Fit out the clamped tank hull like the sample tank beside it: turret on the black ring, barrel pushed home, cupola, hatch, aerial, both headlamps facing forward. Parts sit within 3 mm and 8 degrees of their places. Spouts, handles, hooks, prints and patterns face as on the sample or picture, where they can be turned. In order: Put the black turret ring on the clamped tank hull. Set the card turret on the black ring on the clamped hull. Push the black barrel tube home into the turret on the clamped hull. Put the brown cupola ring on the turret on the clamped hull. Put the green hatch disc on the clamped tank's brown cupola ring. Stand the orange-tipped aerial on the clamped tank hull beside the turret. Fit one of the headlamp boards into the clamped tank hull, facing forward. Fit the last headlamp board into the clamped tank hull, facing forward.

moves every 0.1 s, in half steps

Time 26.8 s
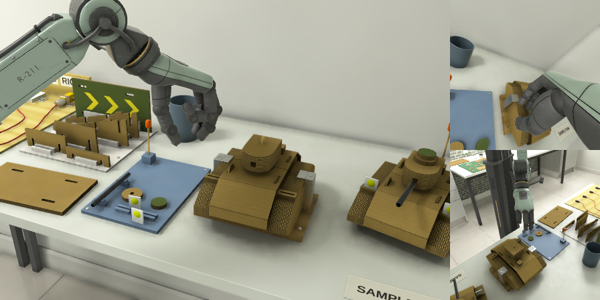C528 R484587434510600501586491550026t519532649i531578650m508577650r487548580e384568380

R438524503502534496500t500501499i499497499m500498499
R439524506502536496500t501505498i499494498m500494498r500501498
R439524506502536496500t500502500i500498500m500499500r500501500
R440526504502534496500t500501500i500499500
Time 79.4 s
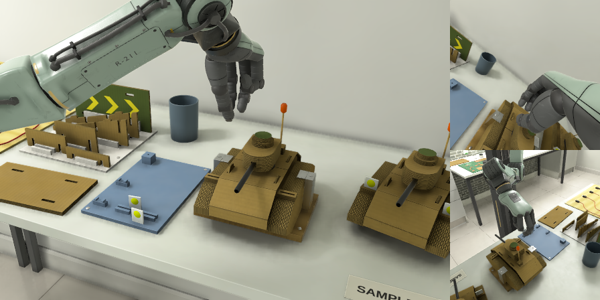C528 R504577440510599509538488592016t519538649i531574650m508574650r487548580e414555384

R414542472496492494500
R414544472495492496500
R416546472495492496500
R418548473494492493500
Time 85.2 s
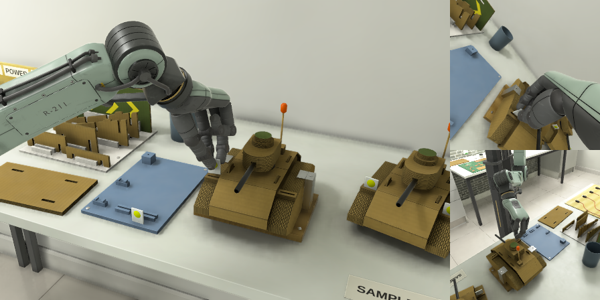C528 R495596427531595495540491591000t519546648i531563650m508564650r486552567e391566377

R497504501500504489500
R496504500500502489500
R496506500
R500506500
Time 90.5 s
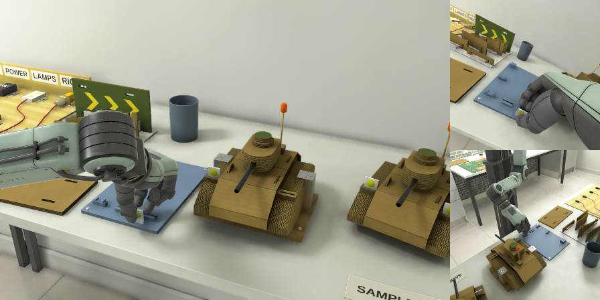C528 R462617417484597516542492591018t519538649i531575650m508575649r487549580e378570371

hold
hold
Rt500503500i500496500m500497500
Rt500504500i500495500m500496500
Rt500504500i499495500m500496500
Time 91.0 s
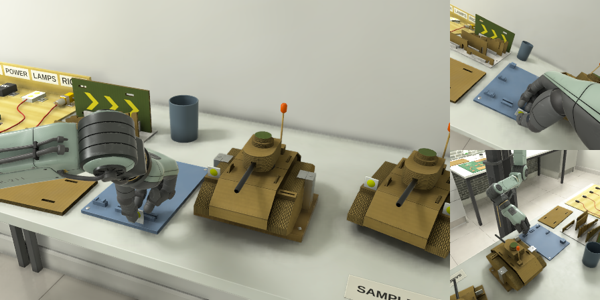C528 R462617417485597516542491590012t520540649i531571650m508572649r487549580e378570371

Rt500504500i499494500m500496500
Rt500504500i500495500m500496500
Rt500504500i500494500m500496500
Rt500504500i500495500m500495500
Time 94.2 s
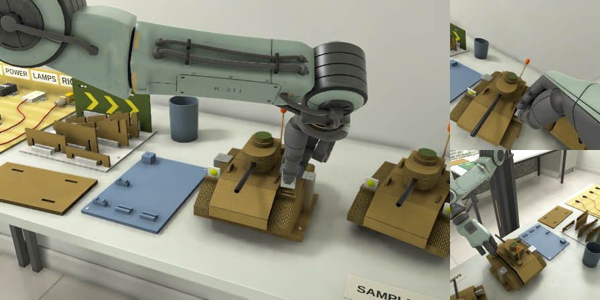C528 R529594413483598513537494593000t519547648i531563650m508565649r487551567e448523372

hold
hold
R499502502499502497500
R499504502498506495500
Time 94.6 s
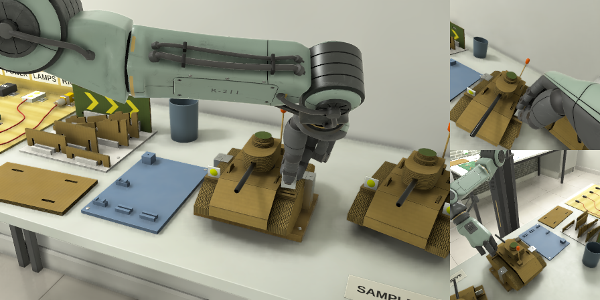C528 R529595413484598513539494592000t519547648i531563650m508565649r487551567e447525372

R497504501497508492500
R495502502497508492500
R495504502497508492500
R497504501497508492500
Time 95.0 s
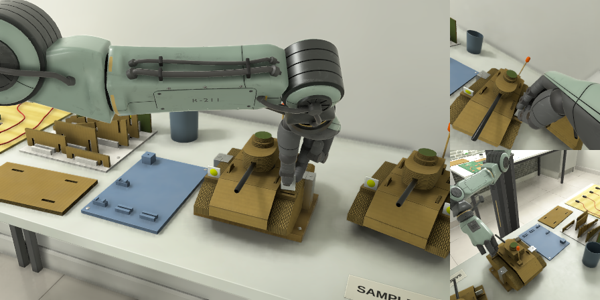C528 R528596413491599511544494590000t519547648i531563650m508565649r487551567e440534373

R497504501497508492500
R497504501498508495500
R497504501499504497500
R500506500
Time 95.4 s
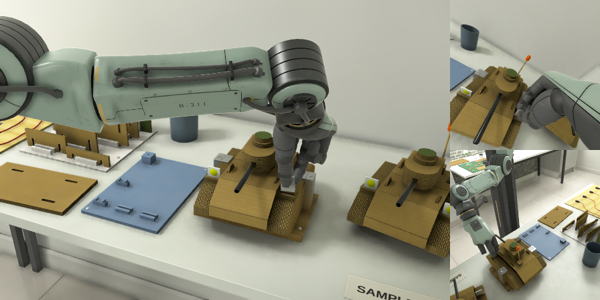C528 R528596414495599510548494588000t519547648i531563650m508565649r487551567e435539374

R500506500
R498504499
R497504501
R497504501t502511496i498493497r500501500
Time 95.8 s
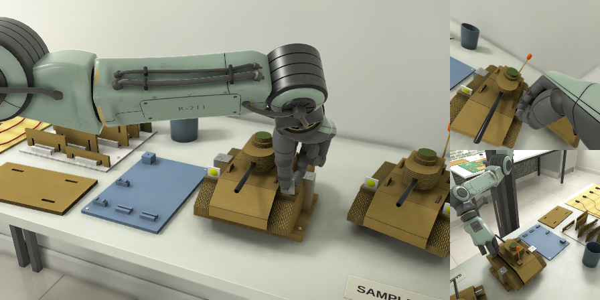C528 R528598414495599510548494588000t519547648i531563650m508565649r487551567e435540374

R503504499503500508500
R508508497508500518500
R508508497508500518500
R503508497
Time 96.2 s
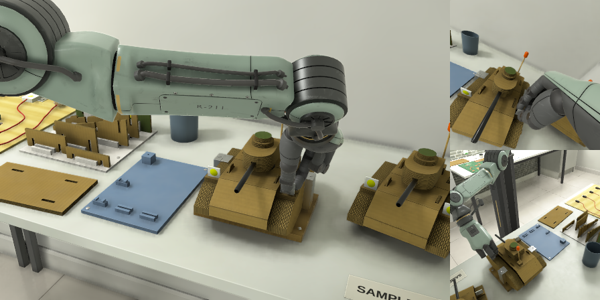C528 R529599413485598514548495588000t519546648i530562650m508565649r487552567e442531373

R500504500501500503500
hold
hold
Rt501510497i499495498
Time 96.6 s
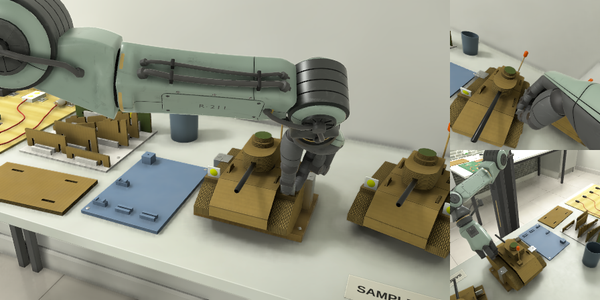C528 R529600413484598514548495587000t519546648i530562650m508565649r487552567e443530372

Rt501505499i500498499m500498499
Rt500499500i500501500m500501500
hold
Ri500501500m500501500
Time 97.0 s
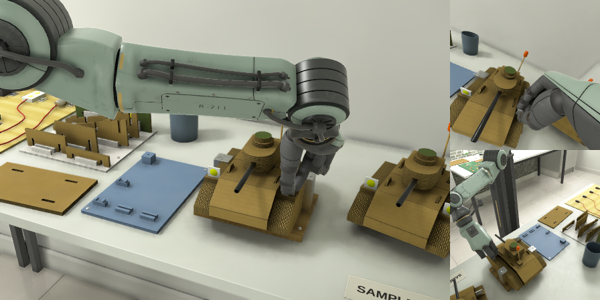C528 R529600413484598514548495587001t519544648i530563650m508566649r487552567e443530373

R500500500t500499500i500501500m500501500
Rt500498500i500503500m500502500
Rt500494500i500509501m500506500r500499502
Rt500492500i500512500m500508500r500498506
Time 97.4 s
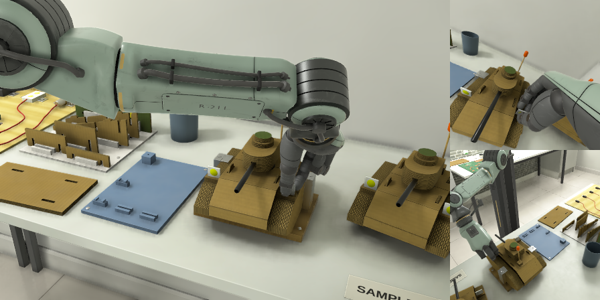C528 R529600413484598514548495588006t519542648i530566650m508569649r487552568e443530373

Rt500494500
Rr500499507
Rr500499506
Rr500499506
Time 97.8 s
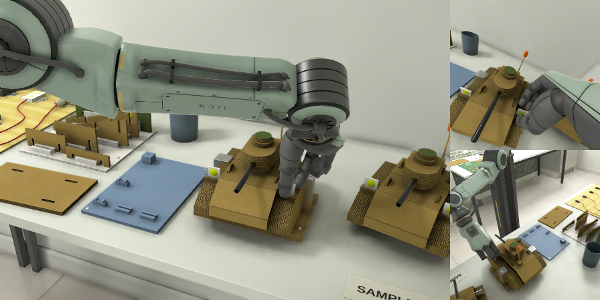C528 R529600413484598514548495588020t519536648i530576650m508575649r487549577e443530373

R500490500
R500476500
R499456497
R498438495
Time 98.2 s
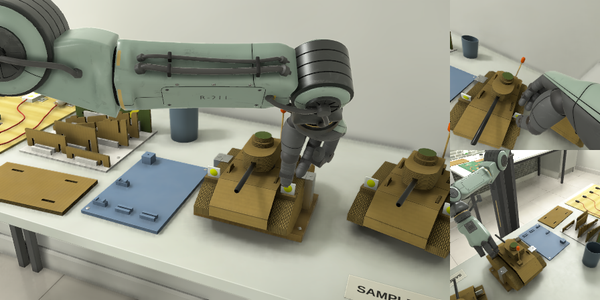C528 R529592413484598514548495587020t519536648i530576650m508575649r487549580e442531372

R497434481498496495500
R497440466495492485500
R497448455495490481500
R495454448493488480500
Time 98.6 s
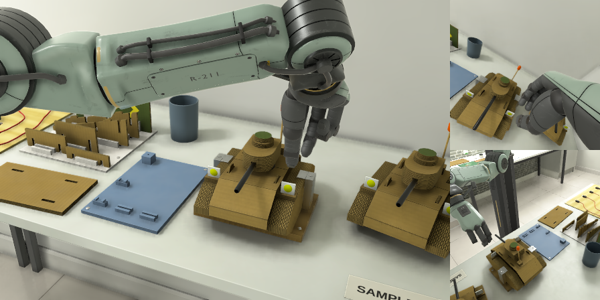C528 R529580405496599510542493590020t519536648i530576650m508575649r487549580e438536370

R497464455494488483500
R498478467496492488500
R499488482499496493500
hold
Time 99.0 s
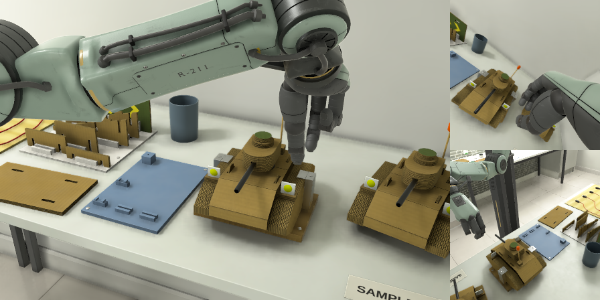C528 R528575399504600508537491593020t519536648i530576650m508575649r487549580e436539367

R500500500
hold
hold
hold
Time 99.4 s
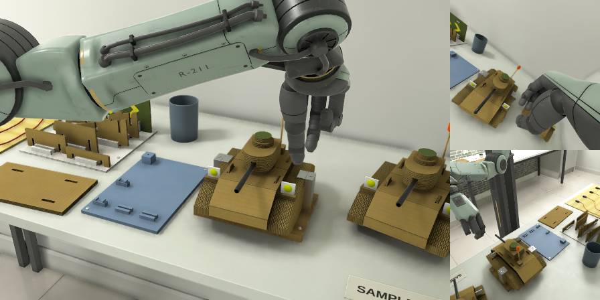C528 R529575399504600508537491593020t519536648i530576650m508575649r487549580e436539367

hold
hold
hold
hold
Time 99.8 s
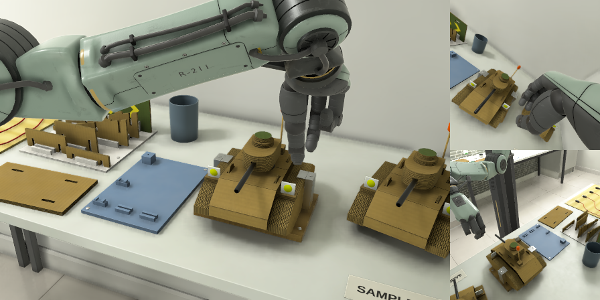C528 R529575399504600508537491593020t519536648i530576650m508575649r487549580e436538367

done
